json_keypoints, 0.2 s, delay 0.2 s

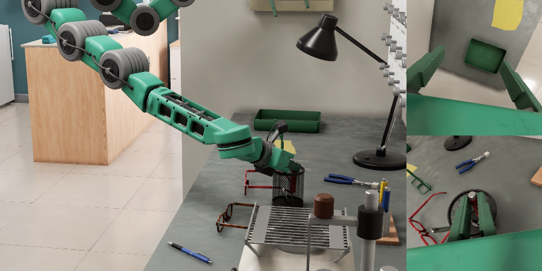R 698 -378 98, 57 69 -45, 77 -64 0, 13. L 639 376 442, 27 -27 -92, -96 -4 -27, 104. Camera 741 -1937 608, -17 95 -27, 98 18 -1
{"right": {"points": [629.1, -460.3, 152.4, 684.6, -367.2, 98.2, 710.4, -388.6, 98.2]}, "left": {"points": [606.7, 408.9, 552.6, 579.4, 373.6, 425.2, 698.7, 379.1, 458.4]}}

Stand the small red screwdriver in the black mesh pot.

{"right": {"points": [629.1, -460.2, 151.8, 678.8, -362.3, 97.6, 716.1, -393.3, 97.5]}, "left": {"points": [606.8, 408.8, 552.7, 579.5, 373.5, 425.2, 698.8, 379.0, 458.4]}}
